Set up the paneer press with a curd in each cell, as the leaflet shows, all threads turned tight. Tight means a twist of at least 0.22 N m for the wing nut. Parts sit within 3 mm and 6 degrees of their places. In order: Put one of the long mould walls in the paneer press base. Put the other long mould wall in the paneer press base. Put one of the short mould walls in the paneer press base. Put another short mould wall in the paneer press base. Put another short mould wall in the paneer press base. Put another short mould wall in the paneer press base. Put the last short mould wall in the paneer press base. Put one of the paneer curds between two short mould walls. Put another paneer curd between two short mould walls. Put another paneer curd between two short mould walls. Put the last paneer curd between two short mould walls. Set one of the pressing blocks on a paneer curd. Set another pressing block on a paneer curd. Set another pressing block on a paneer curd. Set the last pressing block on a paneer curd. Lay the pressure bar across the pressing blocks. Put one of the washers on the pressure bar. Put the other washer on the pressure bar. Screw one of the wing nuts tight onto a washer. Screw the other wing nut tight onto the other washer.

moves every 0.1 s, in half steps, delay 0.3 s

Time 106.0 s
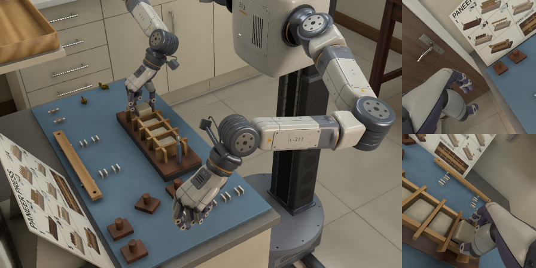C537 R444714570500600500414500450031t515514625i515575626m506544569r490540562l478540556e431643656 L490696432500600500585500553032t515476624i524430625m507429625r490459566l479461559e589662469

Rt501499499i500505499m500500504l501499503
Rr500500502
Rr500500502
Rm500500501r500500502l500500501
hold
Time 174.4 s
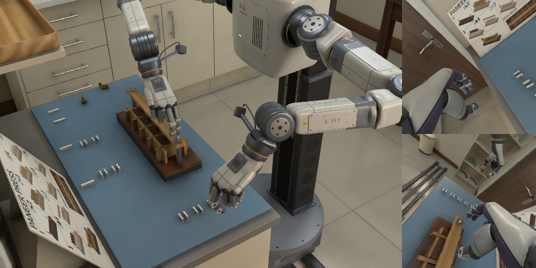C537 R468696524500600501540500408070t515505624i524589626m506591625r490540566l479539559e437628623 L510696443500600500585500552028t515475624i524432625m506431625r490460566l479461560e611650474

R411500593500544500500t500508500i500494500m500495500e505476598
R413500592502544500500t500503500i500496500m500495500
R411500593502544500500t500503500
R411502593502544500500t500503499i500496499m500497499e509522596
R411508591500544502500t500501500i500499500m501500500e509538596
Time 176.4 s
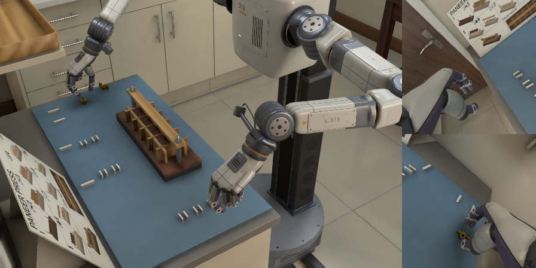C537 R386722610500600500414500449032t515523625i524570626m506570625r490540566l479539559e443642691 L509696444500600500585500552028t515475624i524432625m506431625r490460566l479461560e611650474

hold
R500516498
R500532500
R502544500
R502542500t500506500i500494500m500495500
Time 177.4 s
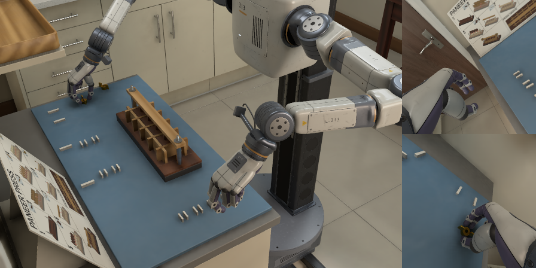C537 R384732612501600500413500451022t515528625i524564626m506566625r490540566l479539559e442646689 L509696443500600500585500552028t515475624i524432625m506431625r490460566l479461560e611650474

Rt500500499i500499500m500495500
Rt501506498i499497498m500498499
Rt501511497i499495498m500498498r500500498l500500498
Rt502515496i499493498m500497498r500500497l501500497
Rm500496498r500500497
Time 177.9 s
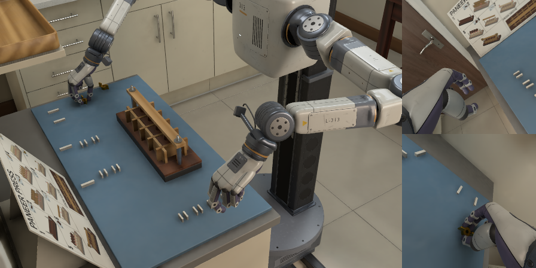C537 R384733612500600500413500451015t515530625i524559626m506560626r490540566l479539559e442646688 L510696443500600500585500552028t515475624i524432625m506431625r490460566l479461560e611650474

Rm500494498r500500497l501501498
R500486500500498500500r500500497l501500498
R502460498500494500500l500500498
R513442492500480500500r500500497l500500498
R532444483500458500500
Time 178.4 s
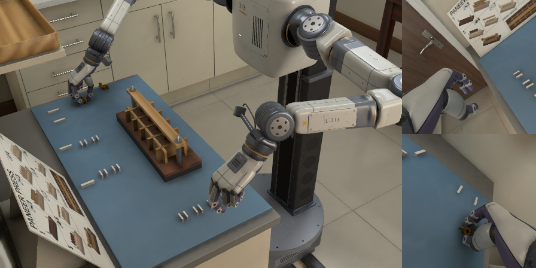C537 R384733612500600500413500451013t515532624i524559626m506561625r490540562l479540556e442646688 L510696443500600500585500552028t515475624i524432625m506431625r490460566l479461560e611650474

R547454477500440500500r500501497l500501498e516490524
R551460474500432500500e513500520
R553462474500428500500e511504517
R553462474500428500500m500494497r500501498l500501498
R553462474500428500500
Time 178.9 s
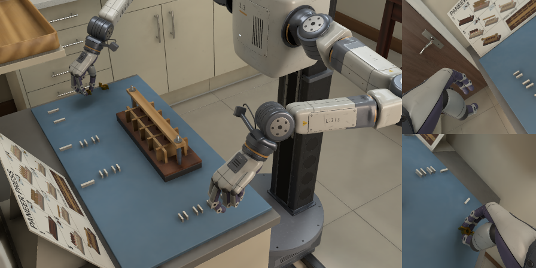C537 R391721609500600500432500427013t515532624i524559626m506561626r490541558l479541553e445642693 L510696443500600500585500552028t515475624i524432625m506431625r490460566l479461560e611650474

R552462472500428500500
R552464472500428500500r499502499
R552464472500428498500
R553464474500428498500e481494469
R553462474500426500500
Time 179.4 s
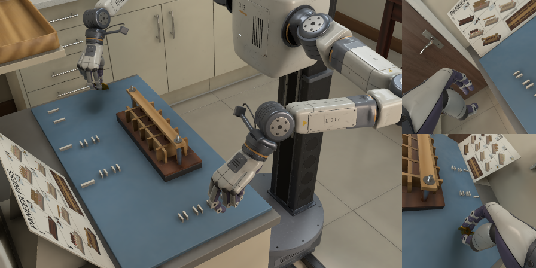C537 R404711602500600500487500401013t515532624i524559626m507561625r490542556l478542551e446643695 L510696443500600500585500552028t515475624i524432625m506431625r490460566l479461560e611650474

R552462472500428500500
R552464472502430500500
R552464472502430500500e476490447
R553466474500428500500e477484445
R553468474500428498500e479482441
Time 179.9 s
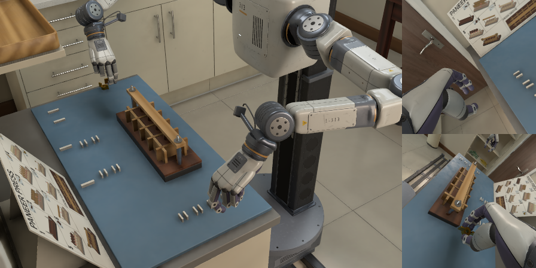C537 R417702595500600500547500412013t515532624i524559626m507561625r490543556l478542551e441643687 L510696443500600500585500552028t515475624i524432625m506431625r490460566l479461560e611650474

R553470474500428498500
R549480474502434500500
R539494478502446500500
R528514486500464500500
R513532494500482500500
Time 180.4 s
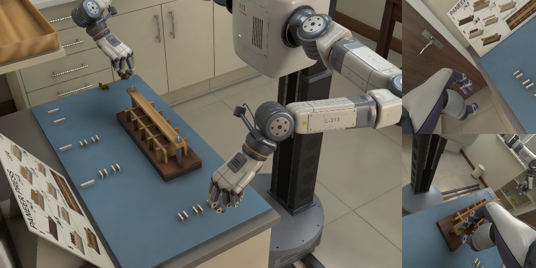C537 R431694588500600500590500456013t515532624i524559626m507561625r490543556l478542551e435639673 L510696444500600500585500552028t515475624i524432625m506431625r490460566l479461560e611650474

R504532499
R500518500
hold
hold
R496500501503500495500
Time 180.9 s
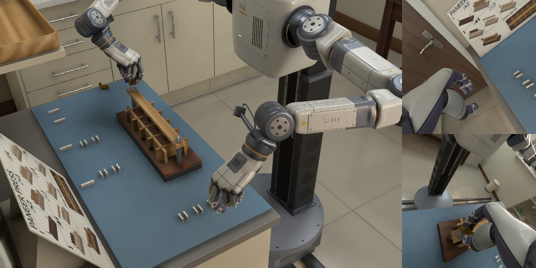C537 R435698586500600500597500477013t515532624i524559626m507561625r490543556l478542551e433641664 L509696444500600500585500552028t515475624i524432625m506431625r490460566l479461560e611650474

R492502501505500493500
R494506499505500495500t503512497
R498510498
R502512500e499496496
R502512502
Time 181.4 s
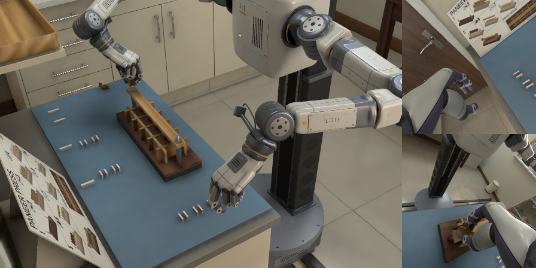C537 R435699586503600502597498477013t515532624i524559626m507561625r490543556l478542551e433642663 L510696443500600500585500552028t515475624i524432625m506431625r490460566l479461560e611650474

R500508500
hold
hold
hold
hold
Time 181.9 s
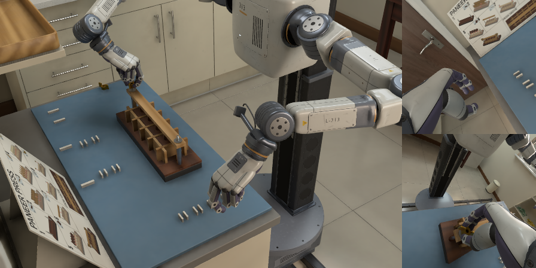C537 R435701586503600503597498477013t516532625i524559626m507561625r490543556l478542551e432642662 L510696444500600500585500552028t515475624i524432625m506431625r490460566l479461560e611650474

R500504502
R500508500
R500510500
R502510500t501509497i499494498m499496499
R504504501496500503500t500503499i500498499m500499499
R507498503493500505500t500499500i500501500m500501500
R511496506495500505500t500498500i500504500m501504500
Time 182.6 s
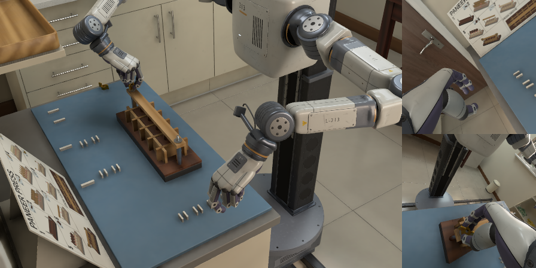C537 R435703586503600503597498477013t516532625i524559626m507561625r490543556l478542551e432643662 L509696443500600500585500552028t515475624i524432625m506431625r490460566l479461560e611650474

R515496508t501496500i500506500m500506500
R520496509t500487499i499515499m500515500r500498504l500498504
R524496510t500487499i499514500m500511501l500499503
R528498510t500489499r500498507l501498505
R531498505t500499500i500503500r500500504
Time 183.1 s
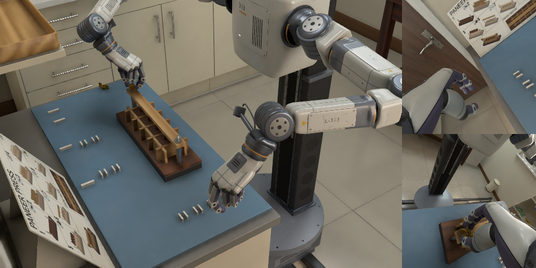C537 R437703587500600500597500477022t515526625i524562626m507564625r490543556l478542551e433643665 L509696444500600500585500552028t515475624i524432625m506431625r490460566l479461560e611650474

R532500495t500503500r500500502l500500502
R530500485t500505500r500500502l500500502e499492492
R524500474t500507500l501499502
R515500465t499508500r500500502l501499503
R498500462t497509500r500500502
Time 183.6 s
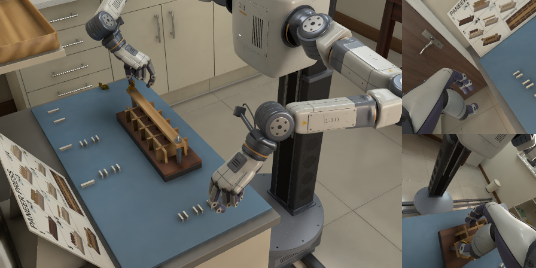C537 R443702588499600500597501477048t515512624i524575625m507575626r490541562l478539556e434643668 L509696444500600500585500552028t515475624i524432625m506431625r490460566l479461560e611650474

R482500464t492508499
R470500476t494504499
R464502489t493500499
R462502506t495496500
R467502519t496494501
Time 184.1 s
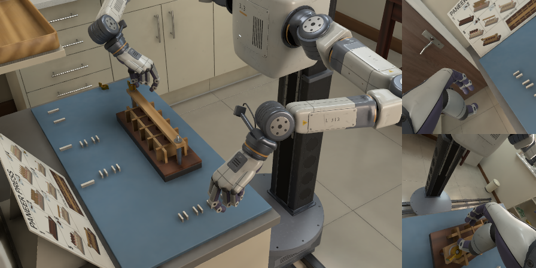C537 R445702581500600501597500477038t519522624i524575625m507575626r490541565l479539559e432642662 L510696444500600500585500552028t515475624i524432625m506431625r490460566l479461560e611651474

R479502532t498492501e503498522
R494502537t500491501e507492533
R509502535t503492501 Le500498500
R523502529t505494501
R533500517t507498501
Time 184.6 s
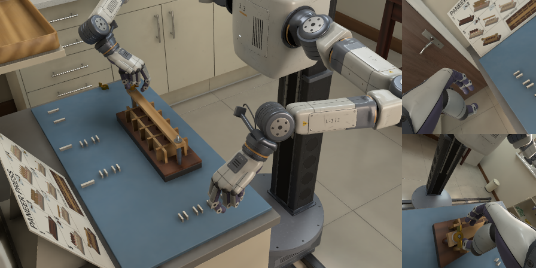C537 R438702583500600500597500477037t510523624i524575625m507575626r490541566l479539560e432643662 L510696443500600500585500552028t515475624i524432625m506431625r490460566l479461560e611650474

R537502504t508501500
R533502489t507505500
R527502476t505508500
R513500466t502510500
R500500462t499511499
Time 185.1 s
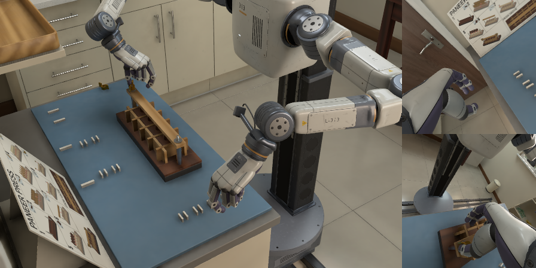C537 R443702588499600500597501477050t513510625i524575625m507575626r490541566l479539560e434642668 L509696444500600500585500552028t515475624i524432625m506431625r490460566l479461560e611650474

R485500466t495509499
R473500472t493506499
R464500487t492501500
R462502504t490497500
R467504521t489492501
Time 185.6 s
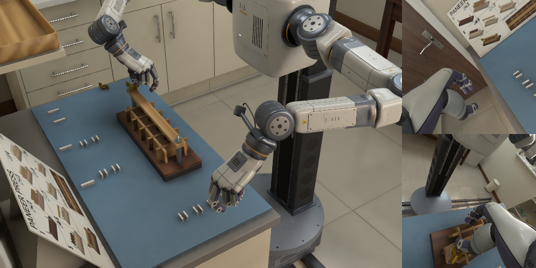C537 R445702582500600501597500476039t524521624i524575625m507575626r490541566l479539560e432642662 L510696444500600500585500552028t515475624i524432625m506431625r490460566l479461560e611650474

R477504532t492489501
R491504536t496487502
R507504535t501488502e507496533
R523502529t505491501e506496527
R531502519t507496501e505496521
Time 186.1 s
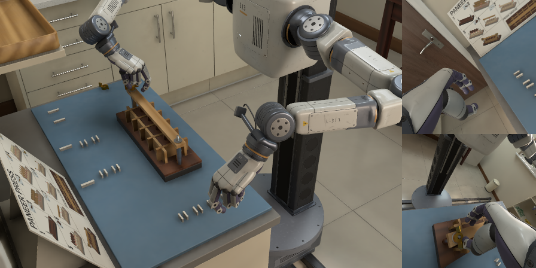C537 R438702583500600500597500477034t509526623i524575625m507575626r490541566l479539560e432643662 L510696443500600500585500552028t515475624i524432625m506431625r490460566l479461560e611650474

R537502502t509500501e501498508
R535500489t509504501 Le498500500
R527500476t507508500
R515502467t503512499e493500471
R500500462t499513499e492496463
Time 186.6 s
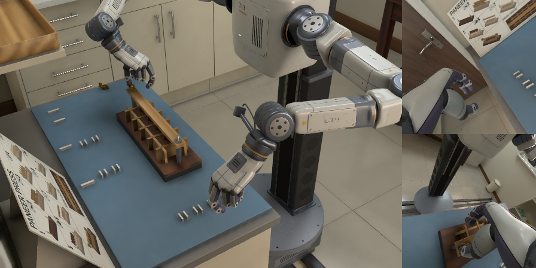C537 R443703588499600500597501477052t511508625i524575625m507575626r490541566l479539560e434642668 L509696444500600500585500552028t515475624i524432625m506431625r490460566l479461560e611650474

R488500463t495511499e494496464
R488500474t490508500 Le500506498
hold
Rt490500500
Rt491497500
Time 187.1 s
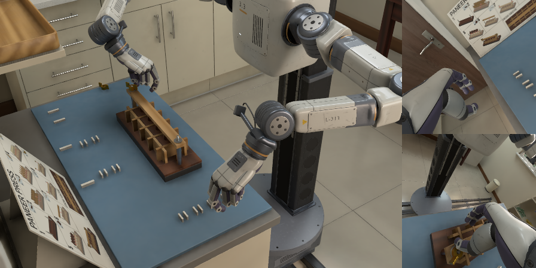C537 R445703582500600501597500476040t525520624i524575625m507575626r490541566l479539560e432642662 L510696444500600500585500552028t515475624i524432625m506431625r490460566l479461560e611650474

Rt492496500
Rt494495500
Rt496494500
Rt498494500
Rt499494500
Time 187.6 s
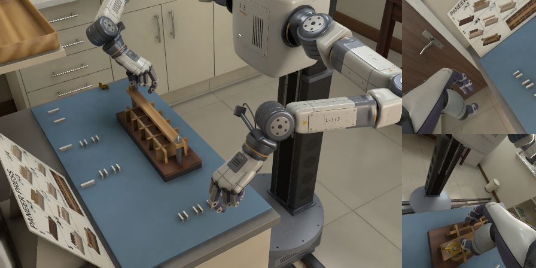C537 R445703580500600500597500477036t514524624i524575625m507575626r490541566l479539560e432642660 L510696444500600500585500552028t515475624i524432625m506431625r490460566l479461560e611650474

Rt500494501
Rt501494501
Rt502495501
hold
Rt503497500
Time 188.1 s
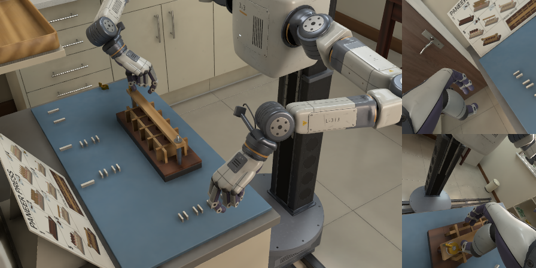C537 R445703580500600500597500477041t511520624i524575625m507575626r490541566l479539560e432642660 L510696443500600500585500552028t515475624i524432625m506431625r490460566l479461560e611650474

Rt503497500
R490500500t504497500
R476502500
R466502505
R466502515t502496501
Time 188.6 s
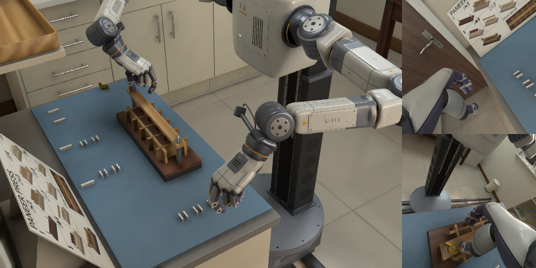C537 R444703580500600500597500477042t513518624i524575625m507575626r490541566l479539560e432642660 L510696443500600500585500552028t515475624i524432625m506431625r490460566l479461560e611650474

R476502526
R487502534
R504502536t502497500
R515500532
R528500522t503500500
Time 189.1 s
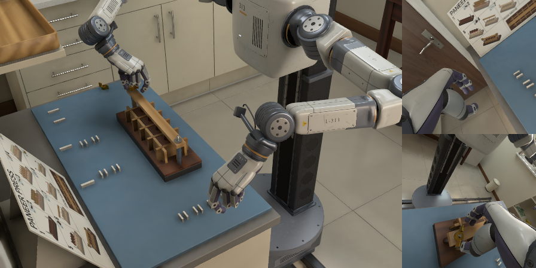C537 R438703583500600500597500477043t515517625i524575625m507575626r490541566l479539560e432642661 L509696443500600500585500552028t515475624i524432625m506431625r490460566l479461560e611650474

R534500509t503502500
R534500495t503504500
R530500483t503506500
R522500472t502507499e494496477
R511500466t500508499e493496469
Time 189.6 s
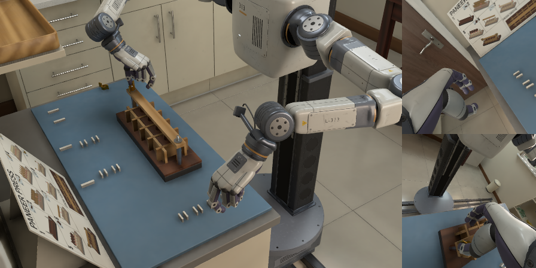C537 R443703588500600500597500477048t515512625i524575625m507575626r490541566l479539560e434643668 L509696444500600500585500552028t515475624i524432625m506431625r490460566l479461560e611650474

R496500464t497508499e493498465
R483500466t494507499e495498466
R470500476t493503500 Le500504500
R462502490t492500500
R462500504t492497500
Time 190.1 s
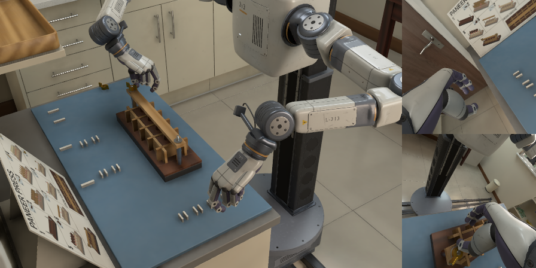C537 R446703582500600501597500477041t521520624i524575625m507575626r490541566l479539560e433643663 L510696444500600500585500552028t515475624i524432625m506431625r490460566l479461560e611650474

R469504519t495494501
R478502530t497492501
R489502536t500491501
R503502534t503491501
R511502529t505494501
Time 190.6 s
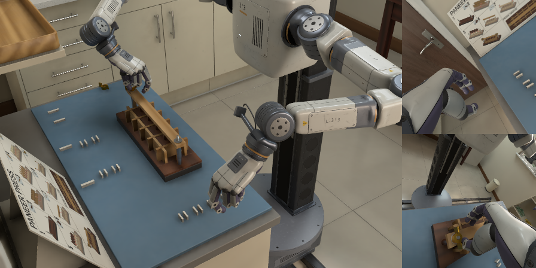C537 R439703582500600500597500477036t511525623i524575625m507575626r490541566l479539560e432642661 L510696443500600500585500552028t515475624i524432625m506431625r490460566l479461560e611650474

R513502518t507497501
R510500511t507499500i500499500m500498499
R501500504t505502500i500495500m500494500
R488500500t503502500
R479502493500508500500i500495500m500495500
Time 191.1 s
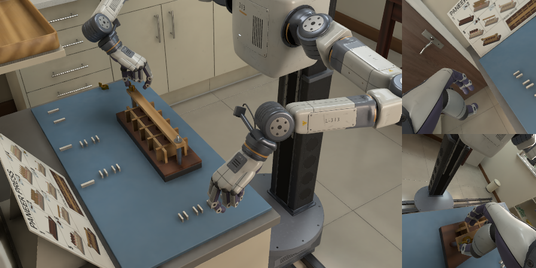C537 R440703588500600500597500477047t512513625i524575625m507575626r490541566l479539560e433643667 L509696444500600500585500552028t515475624i524432625m506431625r490460566l479461560e611650474

R473506484500520500500i500495500m500494500
R479508481500530500500i500495500m500494500
R490504489500534500500i500495500m500495500
R498500498500536500500i500495500m500494500
R500498500498538500500i500495500m500494500e509496533
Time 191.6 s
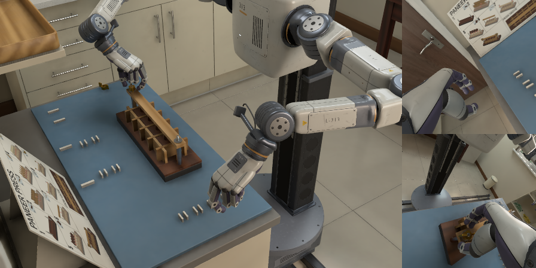C537 R436704587500600500595500469037t515515625i524568625m507566626r490541566l479539560e433643667 L510696443500600500585500552028t515475624i524432625m506431625r490460566l479461560e611650474

R500500500498548500500i500495500m500499500
R498502500500560502500i500495500
R496502501500576500500i500495500e523488557
R496500501500592500500i500495500m499499499
R498500500500594500500t500504500i500499500m499497499e529470558
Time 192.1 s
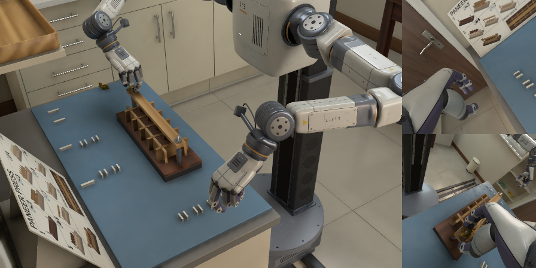C537 R436704586500600500578500437031t515515625i524560625m507563627r490541566l479539560e435643673 L510696443500600500585500552028t515475624i524432625m506431625r490460566l479461560e611649474

R498500500500588502500t500512498i499496498m499493497r500500499l500501499
R496502501500578502500t501522496i498492496m499488495r500500497l501501498
R496502503500576500500t502528493i497487495m499483493l501500497
R496500503500574500500t502521494i497488495m499484493r500500497l501500497e508496515
R497500505500574502500t502520493i497484494m499483493r500500497e501520508
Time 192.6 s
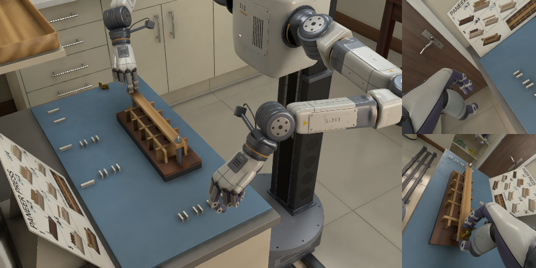C537 R436704585500600501515501401022t515523624i524556625m507564626r490541565l478539559e441638686 L510696443500600500585500552028t515475624i524432625m506431625r490460566l479461560e611650474

R496500503500576502500t503520493l501500498e494538501
R494500503500586502500t504521493i497485495m498482493r500500497l500500498e486540486
R494500503500594502500t507522492m496479491l500500498
R495500505500590502500t509524492i496489496m496477490r500501497l500501498
R495500505502578502500t511525491i496489496m494476489l500501498
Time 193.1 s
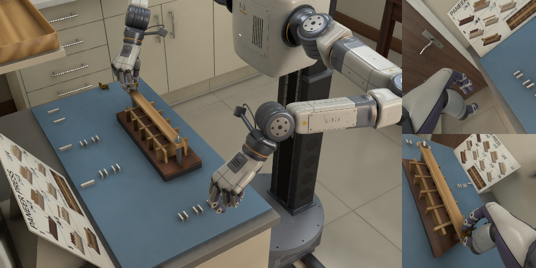C537 R436704585501600500454501411010t511531623i524550624m509561626r490541561l479539555e442640689 L510696443500600500585500552028t515475624i524432625m506431625r490460566l479461560e611650474

R495502507502564500500t513526491m494475489r500501498
R495502509502550500500e484496450
R497502509502530500500t514528490r500501499l500501499
R498502510504514499500
Rt514529489m498475487r500501499l500501499
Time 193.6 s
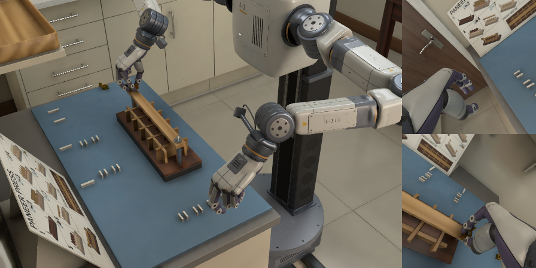C537 R435704584500600498410500457007t510531623i524545624m507560628r490542557l478540552e437644678 L510697443500600500585500552028t515475624i524432625m506431625r490460566l479461560e611649474

hold
Rt514528490m498477489
R498504510504492499500t507513496i498496498m499488495
R498504510504474499500t499500500i500499500m499500500
R497504509504458499500t499497500i500501500m499502500
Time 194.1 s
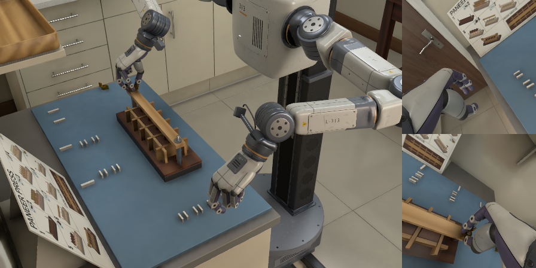C537 R435704584500600498407499464006t511531623i524545624m507560628r490543556l478542551e436643674 L510696443500600500585500552028t515475624i524432625m506431625r490460566l479461560e611650474

R497504509502452500500t498496500i500504501m499504500
R497504509502464500500t500489500i499515499m499512499r500498502l500499501
R497504507502480500500t502488500i499523499m499512497r500499504l501498505
Rt503494500i496525497m500507497l500499504
Rt503502500i497516498m500500498r500499506l500499503
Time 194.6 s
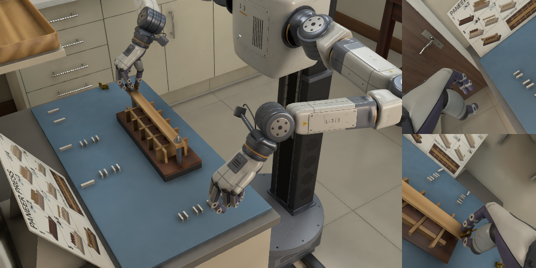C537 R435704585500600499420500440015t511527624i526551626m507564628r490543556l478542551e438644681 L510696443500600500585500552028t515475624i524432625m506431625r490460566l479461560e611650474

Ri499502501l500500502
R500492500i501495502r500499505
R500468502r500500502l501500502
R493448509t501502501i501503501m500499500r500500502l501499503
R472452539500498500500t501507499i500502500m500497499r500500499l501500502e528480548
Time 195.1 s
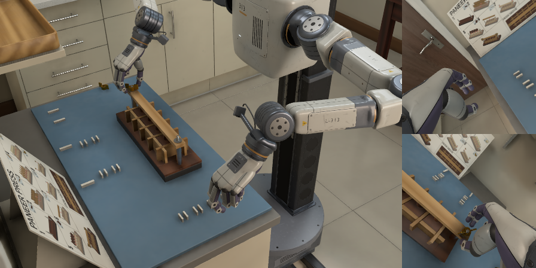C537 R435704586501600500423500436036t514522624i523575624m506572625r490540564l478540556e439644684 L510696443500600500585500552028t515475624i524432625m506431625r490460566l479461560e611650474

R448474571500496500500t500501500i500499500m500499500r500500501l500500502
R433512593500494500500t500498500m500501500
R432542598500494500500
R430560596500494500500
R433564591500494500500
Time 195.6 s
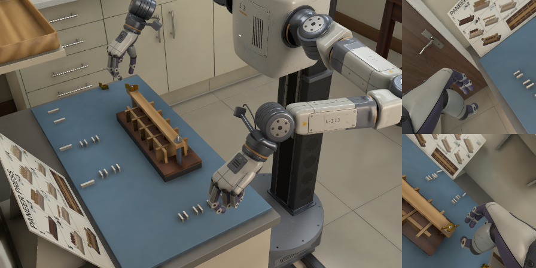C537 R428696595500600500424500435031t515526624i523573625m506570625r490540566l479539559e444641692 L510696443499600500585500552028t515475624i524432625m506431625r490460566l479461560e611650474

R435564589500494500500
R435566591500494502500
R435566589500494502500
R437562587500494500500
R450548568500496500500
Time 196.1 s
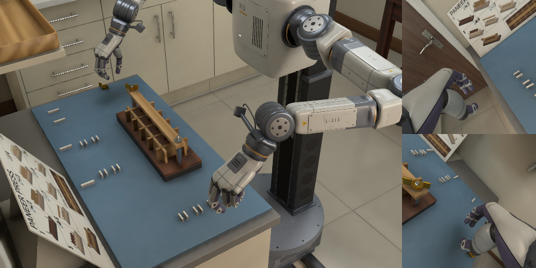C537 R411710618501600500428500431033t515523624i523571625m506571625r490540566l479539560e459648710 L510696443500600500585500552028t515475624i524432625m506431625r490460566l479461560e611650474

R465534548
R483518523500498502500
R493506509
hold
hold
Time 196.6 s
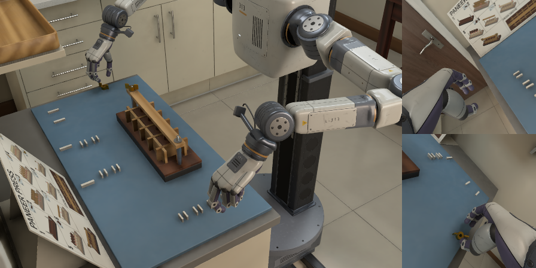C537 R399723635501600500430500428033t515523624i523571625m506571625r490540566l479539560e464649714 L509696444500600500585500552028t515475624i524432625m506431625r490460566l479461560e611650474

R500502500
R500516500
R500532500
R500542498
R500542500t500504500i500496500m500496500
R500532500
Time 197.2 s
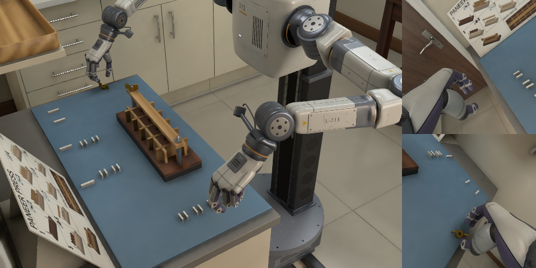C537 R398724636500600500431500428033t515523624i523571625m506571625r490540566l479539560e464650714 L510696443500600500585500552028t515475624i524432625m506431625r490460566l479461560e611650474

R502520500500502500500t500504500i500496500m500496500
Rt500503500i500496500m500496500
Rt500503500i500496500m500496500
R500500500t500503500i500496500m500496500
Rt500504500i500496500m500496500
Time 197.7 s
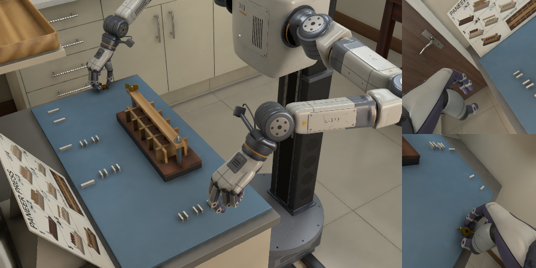C537 R398733636500600500430500428026t515527624i523567625m506567625r490540566l479539560e461651712 L509696443500600500585500552028t515475624i524432625m506431625r490460566l479461560e611650474

Ri500496500m500496500
Rt500504500i500495500m500495500
Rt500499500i500495500m500501500
Ri500497500m500501500
Rt500506499i500499500m500497499r500500499
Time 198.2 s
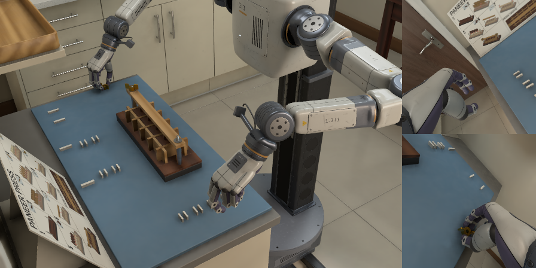C537 R398733636500600500430500428016t515531624i523561625m506562625r490540566l479539560e461651712 L509696443500600500585500552028t515475624i524432625m506431625r490460566l479461560e611650474

R502486498500498500500t501511497i499498498m500494498r500500497l500500497
R503458493500496500500t501507498i500500499m500497499l501500497
R514434476500486500500t501507498i499498499m500497499r500500497
R534424446500470500500t500507498i499496499m500496498r500500497l501501498
R553424421500456500500t500508498m500495498l500500498e484488488
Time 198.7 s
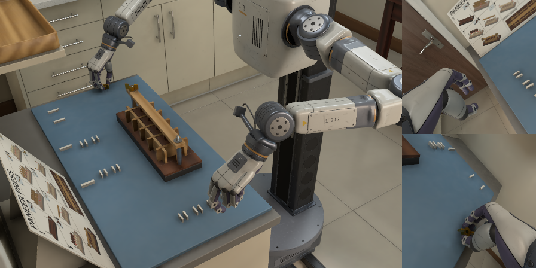C537 R399732636500600500430500428014t515531624i524559626m506561625r490540565l479539559e462651712 L509696443500600500585500552028t515475624i524432625m506431625r490460566l479461560e611650474

R559428410500448500500r500500497l500500498e472484478 Le500496500
R560430406500446500500t500510498i499496499m500494498r500500497l500500498
R560430406500446498500t501511497i499495498l500501498
R560430406500448498500r499501498l500501498
R561430408500448500500r499501498l500501498e453476445
